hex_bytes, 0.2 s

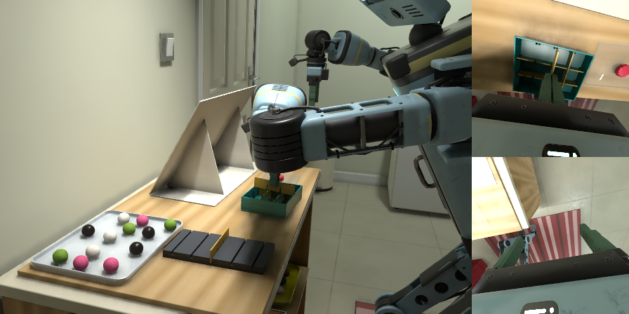R 280 208 1506, 1 100 0, 27 -1 96, 110. L 105 348 1026, -6 100 4, 40 -1 92, 1. Base. Camera 423, 1 27 96, 100 -2 0

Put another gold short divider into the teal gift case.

8008008008008008000008067FB82480D79D7FFFFF800800800
